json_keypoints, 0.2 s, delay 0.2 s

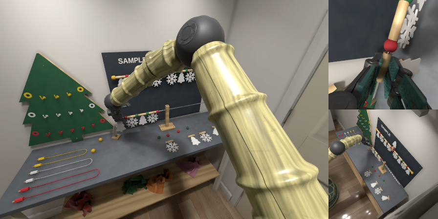R 865 216 183, 58 15 -80, -78 -19 -60, 15. Base. Head -6 30. Camera 140 -10 653, 86 -9 -50, -10 -99 0
{"arm": {"points": [795.4, 198.7, 279.4, 878.6, 219.4, 193.7, 851.4, 212.7, 172.7]}, "base": [0.0, 0.0, 0.000], "head": [-0.104, 0.526]}

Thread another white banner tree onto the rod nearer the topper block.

{"arm": {"points": [796.3, 195.6, 279.0, 877.4, 215.8, 191.6, 854.4, 210.2, 174.0]}, "base": [-0.1, 0.0, 0.000], "head": [-0.106, 0.526]}
